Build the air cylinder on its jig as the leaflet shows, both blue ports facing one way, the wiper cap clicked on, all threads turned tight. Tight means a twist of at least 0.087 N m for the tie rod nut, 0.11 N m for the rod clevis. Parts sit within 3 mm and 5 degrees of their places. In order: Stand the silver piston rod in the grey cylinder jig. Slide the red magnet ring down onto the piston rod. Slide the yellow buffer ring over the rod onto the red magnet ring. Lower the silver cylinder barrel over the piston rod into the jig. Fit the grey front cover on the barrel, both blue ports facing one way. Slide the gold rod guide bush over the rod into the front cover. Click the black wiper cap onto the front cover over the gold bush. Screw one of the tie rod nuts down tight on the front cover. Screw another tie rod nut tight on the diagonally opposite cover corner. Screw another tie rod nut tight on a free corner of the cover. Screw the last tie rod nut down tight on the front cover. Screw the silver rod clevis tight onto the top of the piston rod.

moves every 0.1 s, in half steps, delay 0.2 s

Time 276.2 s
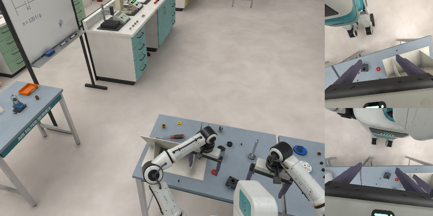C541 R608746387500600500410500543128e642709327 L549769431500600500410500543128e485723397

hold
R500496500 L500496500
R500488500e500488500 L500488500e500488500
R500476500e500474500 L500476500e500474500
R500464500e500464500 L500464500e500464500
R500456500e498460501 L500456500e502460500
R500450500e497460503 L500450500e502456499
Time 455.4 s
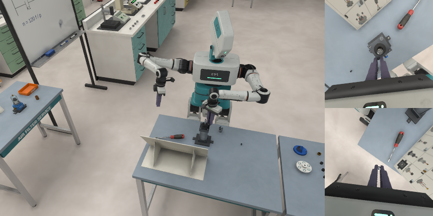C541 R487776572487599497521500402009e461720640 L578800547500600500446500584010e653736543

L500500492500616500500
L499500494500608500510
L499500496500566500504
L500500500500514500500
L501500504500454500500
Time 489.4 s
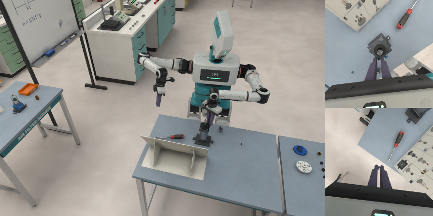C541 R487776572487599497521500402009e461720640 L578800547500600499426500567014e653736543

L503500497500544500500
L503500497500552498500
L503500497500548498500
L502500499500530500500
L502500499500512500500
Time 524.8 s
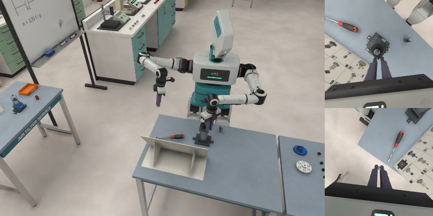C541 R487776572487599497521500402009e461719640 L575800532500600500573500569014e649738543

L503500505500434500500
L502500500500486500500
L499500496500546500500
L497500493500594500500
L496500493500614500500
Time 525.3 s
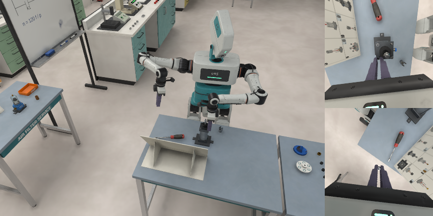C541 R487776572487599497521500402009e461719640 L575800533500600500520500598010e649738543

L493500494500616500500
L493500496500616500500
L490500498500616500500
L492500500500616500500
L492500500500608500510
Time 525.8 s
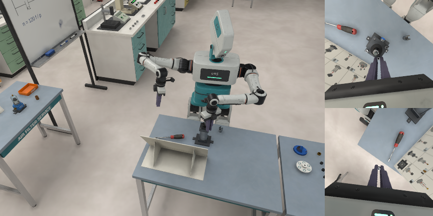C541 R487776572487599497521500402009e461719640 L574800532500600500594500534010e648738544

L496500501500566500504
L498500500500522500500
L500500500
hold
hold
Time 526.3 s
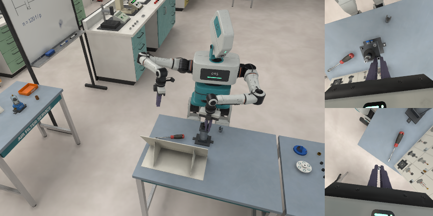C541 R487776572487599497521500402009e461719640 L572800532500600500592500461010e646738544

hold
hold
L504500499500450500500
L508500500500400500500
L508500500500386500500
L508500502500384500500
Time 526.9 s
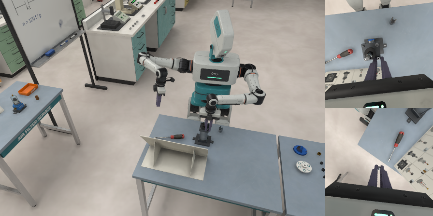C541 R487776572487599497521500402009e461719640 L573800532500600500600500498014e647738544

L507500504500384500500
L507500506500384500500
L504500507500384500500
L504500507500392502486
L503500505500434502500
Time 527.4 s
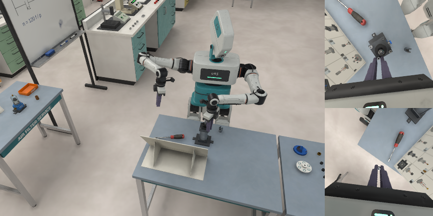C541 R487776572487599497521500402009e461719640 L575800533500600500555500583014e649738544

L500500500500486500500
L497500497500546500500
L496500493500594500500
L494500492500614500500
L493500494500616500500
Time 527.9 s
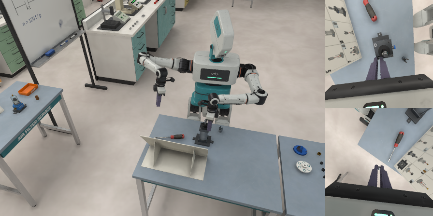C541 R487776572487599497521500402009e461719640 L575800533500600499543500590009e649738543

L491500496500616500500
L490500498500616500500
L490500500500616500500
L491500502500608500510
L496500501500566500505
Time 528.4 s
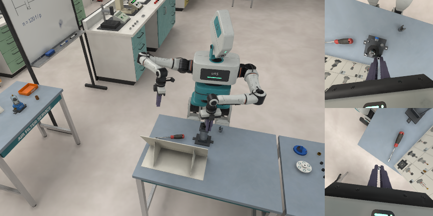C541 R487776572487599497521500402009e461719640 L573800532500600500600500501009e647738544

L498500500500514500500
L504500499500454500500
L508500500500406500500
L508500500500386500500
L508500502500384500500
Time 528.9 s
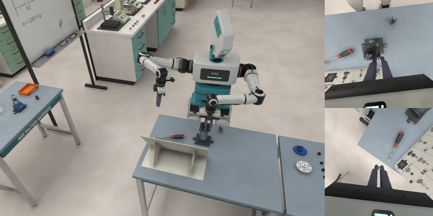C541 R487776572487599497521500402009e461719640 L573800532500600500599500486014e646738544

L509500504500384500500
L509500506500384500500
L504500507500384500500
L503500507500392502486
L501500504500432502500
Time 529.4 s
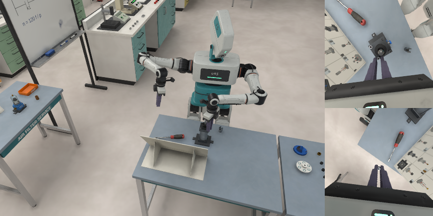C541 R487776572487599497521500402009e461719640 L575800533500600499546500589014e649738543

L502500500500484500500
L500500498500536500500
L497500495500574500500
L496500493500588498500
L495500495500590498500
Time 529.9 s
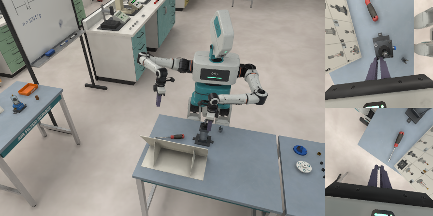C541 R487776572487599497521500402009e461719640 L575800533500600499538501593010e650739543

L495500495500592500500
L493500496500592500500
L493500496500590500500
L494500499500584500510
L496500499500552500504
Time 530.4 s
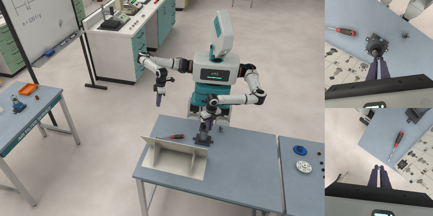C541 R487776572487599497521500402009e461719640 L574800532500600500595500530010e648738544

hold
hold
hold
L500500500500500500500
hold
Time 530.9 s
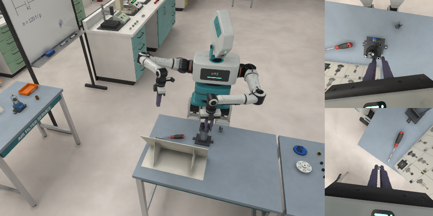C541 R487776572487599497521500402009e461719640 L573800532500600500600500499014e647738544

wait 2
L501500502500464500500
L503500503500434500486
L503500503500454500500
L502500500500488500500
L498500500500520500500
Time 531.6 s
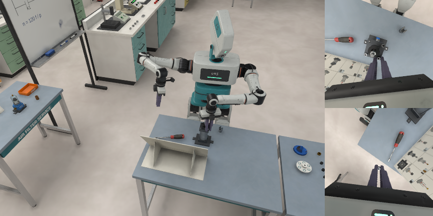C541 R487776572487599497521500402009e461719640 L573800532500600500597500524014e647738544

L496500499500544500500
L496500499500554500500
L496500499500554500500
L496500499500554500500
L496500499500552500500
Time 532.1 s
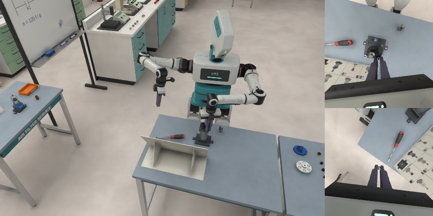C541 R487776572487599497521500402009e461719640 L573800532500600500600500503009e647738544

L498500500500532500500
L500500500500512500500
hold
hold
L500500500500500500510
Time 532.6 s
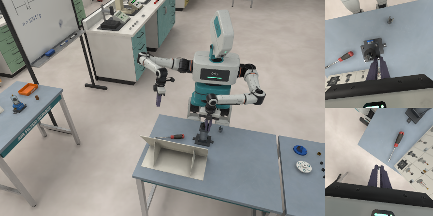C541 R487776572487599497521500402009e461719640 L572800532500600500595500468009e646738544

L500500500500494500505
L502500499500460500500
L504500499500424500500
L506500499500410500500
L506500501500408500500
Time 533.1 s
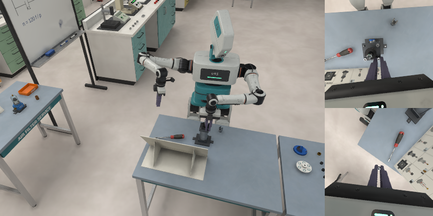C541 R487776572487599497521500402009e461719640 L573800532500600500599500489014e647739544

L506500501500408500500
L505500503500416500486
L501500502500448500500
L500500500500486500500
L498500500500520500500
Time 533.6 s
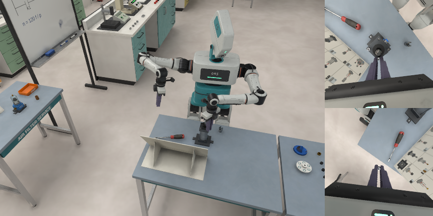C541 R487776572487599497521500402009e461719640 L574800532500600500576500565009e648739544

L496500499500542500500
L496500499500552500500
L496500499500550500500
L498500500500532500500
hold
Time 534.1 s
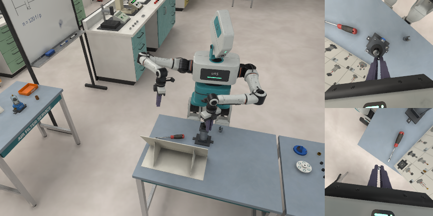C541 R487776572487599497521500402009e461719640 L574800532500600500591500542009e648739544

hold
L498500500500520500500
L498500500500536500500
L498500500500540500500
L498500500500538500500
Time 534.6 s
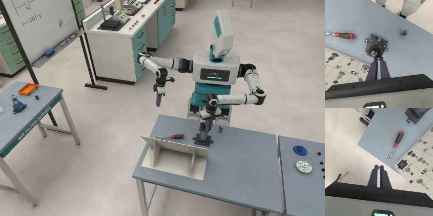C541 R487776572487599497521500402009e461719640 L574800532500600500597500525009e647738544

L498500500500524500500
hold
hold
L500500500500502500510
L500500500500502500504
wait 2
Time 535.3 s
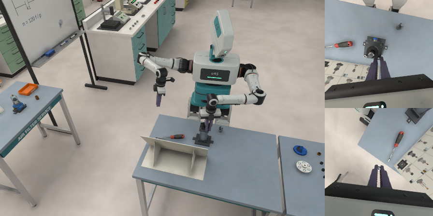C541 R487776572487599497521500402009e461719640 L573800532500600500600500503010e647738544

hold
hold
hold
R527504492500510500500 L500480500
R555506484500520498500 L506460501500498500500
R584508474500530498500 L531452501500490500500
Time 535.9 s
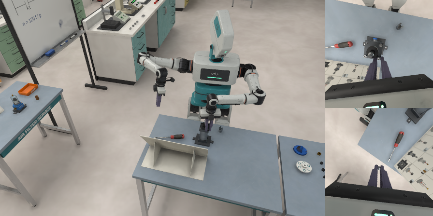C541 R487776572487599497521500402009e461719640 L573800532500600500600500503014e647738544

R606508469499538498500e541440421 L557454501500484500500
R615506465499540498500e553438412 L588458502500480500500
R617504465499540496500e561448412 L612466503500476500500
R617506463499540496500e570458411 L622474506502476500500
R617506465499540498500e577464415 L624480504502476500500
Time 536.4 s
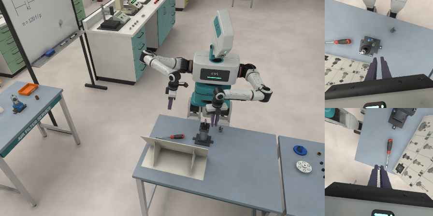C541 R514778564487599502487500401009e474703616 L588788532500600499599500516014e665733544

R617508465499540498500e584472419 L624484504502476499500
R615510463499542498500e589480424 L626486504500478498500
R615514465500542498500e594488429 L626486504500478498500
R610520466500542500500 L624488504502476499500
R593528472498538500500 L624488504502476499500
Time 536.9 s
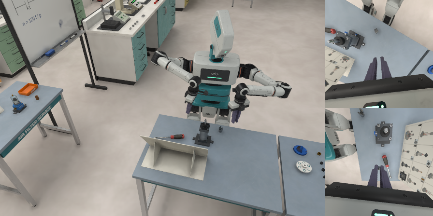C541 R546781554489599507450501414009e499696593 L623782534499600499593501538014e696733556

R567534478498530500500 L624488504502478499500
R536532488500518500500 L622486506500478498500e574502581
R513528495500508500500 L618486505500478498500e560500577
R503518497499504498500 L596486504500482498500
R500510500 L567488501500486498500
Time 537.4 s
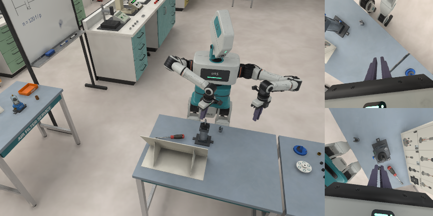C541 R564788549490599511429500430009e513698584 L654779535499600499583501556014e715734573

R498504500 L535494500
hold
hold
L498500500
hold
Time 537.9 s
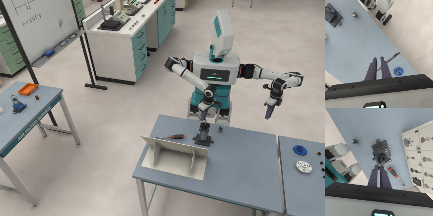C541 R565791549491599510427501431009e513699583 L670777535500600499577501564014e722735583

hold
R500514502
R497528503
R497532503
R500530502
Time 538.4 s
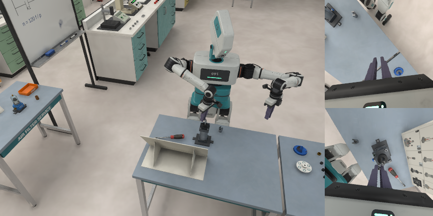C541 R564794549491599510427500431009e513701582 L670777535500600499577500564014e722735583

R500524500
R500518500500506500500
R500510500500530500500e506496499
R500502500500554500500
R500502500500564500500
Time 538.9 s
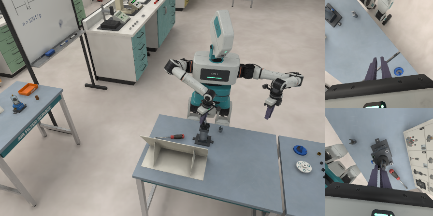C541 R564799549492599511424501435009e513703581 L670777535500600499577500564014e722735583

R500502500500562500500
R500502500500540500500
hold
hold
R500502500500500500510
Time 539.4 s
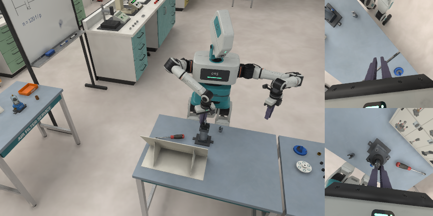C541 R564799549497599513403501476009e513701582 L670777535500600499577500564014e722735583

R498502500500494500505
R495504503494458499500
R490504506491418496500
R490502506491402494500e471504510
R493502504492402492500e467506511
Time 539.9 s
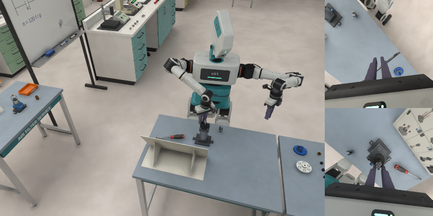C541 R563800550495600508416500446019e510701583 L670777535500600499577500564014e722735583

R496500499492402490500
R499500494494408490500
R499500494497444493500
R500500498500482498500
hold
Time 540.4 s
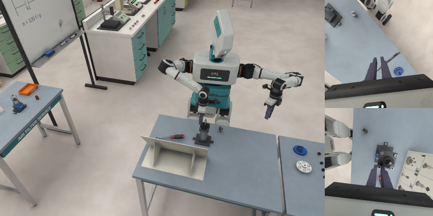C541 R562800550500600500479500402014e502705584 L669777535500600499577500564014e722735583

hold
R498502500500498500500
R498502500500498500486
hold
R500500502500508500500
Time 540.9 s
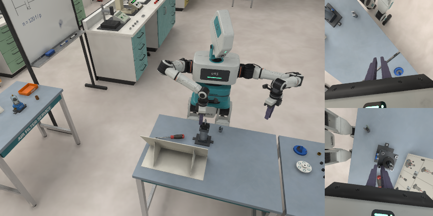C541 R562800550500600500483500401014e501706584 L670777535500600499577500564014e722735583

R501500504500550500500e509484504
R503500507502594500500
R504500507502612500500
R507500506500616500500e527466508
R507500504500616500500e533462510
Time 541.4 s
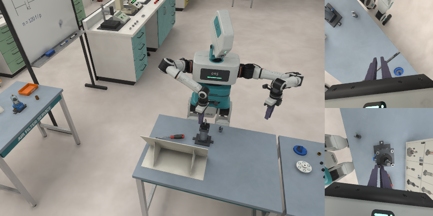C541 R563800551500600500439500421009e503703585 L670777535500600499577500564014e722735583

R508500502500616500500e535466508
R508500500500616500500
R508500500500608500510
R504500499500566502505
R500500500500514500500
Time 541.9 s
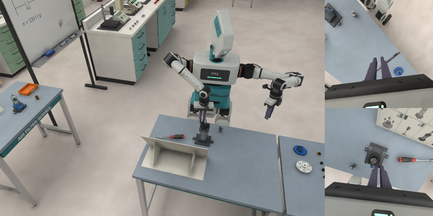C541 R565800551500600500402500519009e512694587 L670777535500600499577500564014e722735583

R496500501500452500500
R494500501500404500500
R492500498500388500500e465530492
R490500498500384500500e469530493
R491500496500384500500e471532493
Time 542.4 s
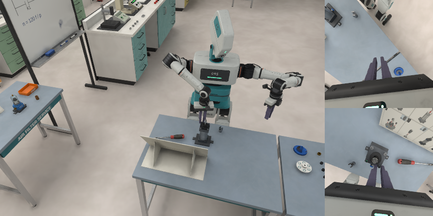C541 R564800551500600500401500490014e510695587 L670777535500600499577500564014e722735583

R493500494500384500500e473532492
R496500493500384500500e477530493
R497500493500392500486
R499500496500434500500
R499500498500486500500
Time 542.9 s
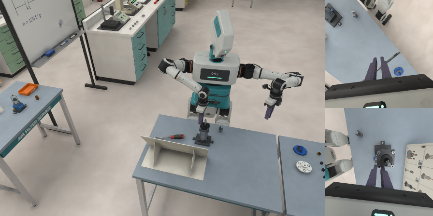C541 R562800550500600500465500406014e503703585 L670777535500600499577500564014e722735583

R501500502500546500500
R503500507500594500500e517472506
R504500507500614500500
R507500506500616500500
R507500504500616500500e529468509
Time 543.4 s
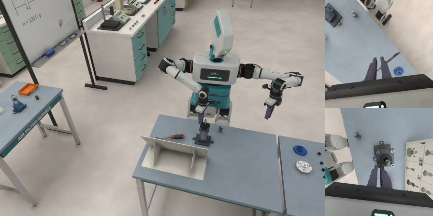C541 R563800551500600500431500428010e504701585 L670777535500600499577500564014e722735583

R508500502500616500500e535464510
R508500500500616500500e537466509
R509500498500608500510
R504500499500566500504
R500500498500522500500
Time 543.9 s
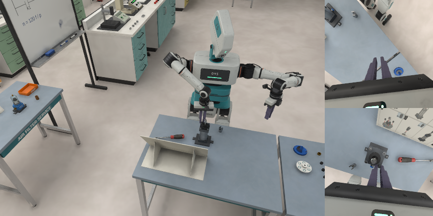C541 R565800551500600500404500528010e513692588 L670777535500600499577500564014e722735583

R500500500
hold
hold
hold
hold
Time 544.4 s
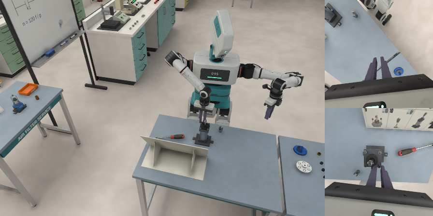C541 R565800551500600500407500538014e514692588 L670777535500600499577500564014e722735583

hold
R496500501500450500500
R492500500500402500500
R490502500500386500500
R492500498500384500500e469530493
R493500496500384500500e475528494
R493500494500384500500e475530494
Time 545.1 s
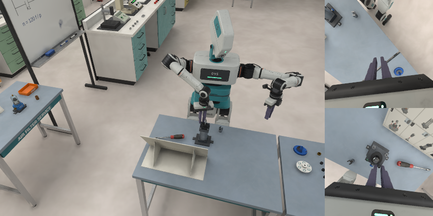C541 R564800551500600500402500479014e508697586 L669777535500600499577500564014e722735583

R496500493500384500500e479532491
R496500491500392500486
R499500496500434500500
R500500500500486500500
R501500504500546500500
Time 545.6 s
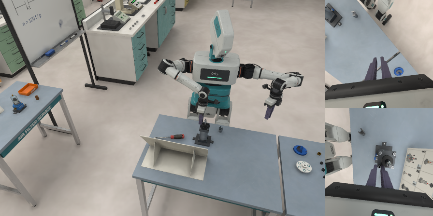C541 R562800550500600500479500402013e501706584 L670777535500600499577500564014e722735583

R503500507500594500500e519472506
R506500508500614500500
R507500506500616500500
R509500506500616500500
R509500504500616500500e535466508
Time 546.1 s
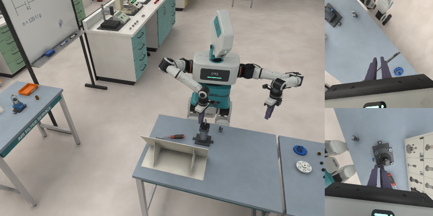C541 R563800551500600500431500428010e504701585 L670777535500600499577500564014e722735583

R510500502500616500500e539464509
R508500500500608500510e539468509
R506500499500566500504e523482505
R502500500500514500500
R498500501500452500500
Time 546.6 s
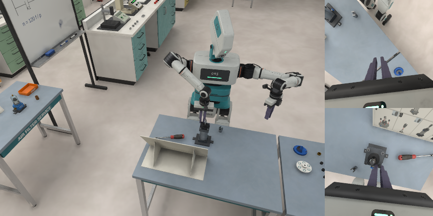C541 R565800551500600500404500529010e513692588 L670777535500600499577500564014e722735583

R494500501500404500500
R490500500500388500500
R490500498500384500500e469530493
R493500496500384500500e475528492
R494500492500384500500e475532492
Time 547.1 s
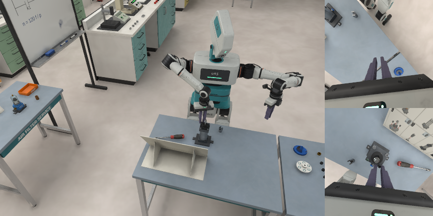C541 R564800551500600500402500479014e508697586 L670777535500600499577500564014e722735583

R494500492500384500500e479532493
R496500493500392500486e483528492
R499500496500434500500
R500500498500486500500
R501502504500548500500
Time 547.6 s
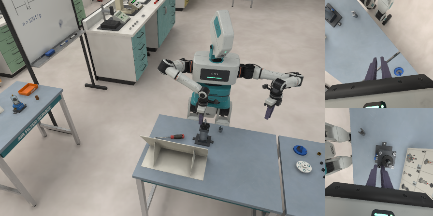C541 R562800550500600500474500403014e502705584 L670777535500600499577500564014e722735583

R503500507500594500500
R504500507500612500500e522468509
R506500508500616500500
R507500506500616500500
R509500504500616500500
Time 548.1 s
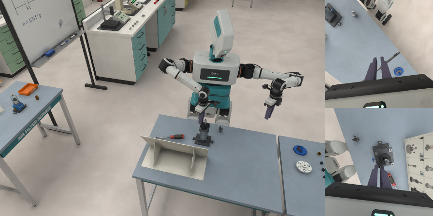C541 R563800551500600500431500428009e504702585 L670777535500600499577500564014e722735583

R510500502500616500500e539464507
R508500500500608500510e539466509
R506500501500566500505
R502500500500522500500
hold
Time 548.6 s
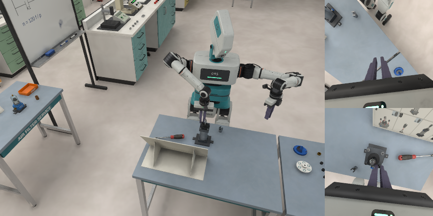C541 R565800551500600500404500529009e513693588 L670777535500600499577500564014e722735583

hold
hold
hold
R500500500
hold
hold
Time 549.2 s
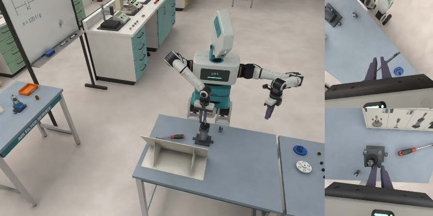C541 R565800551500600500407500538014e514692588 L670777535500600499577500564014e722735583

R496500501500450500500
R492500500500400500500
R490500500500386500500
R492500498500384500500e471530491
R495500497500384500500e477528493
R493500494500384500500
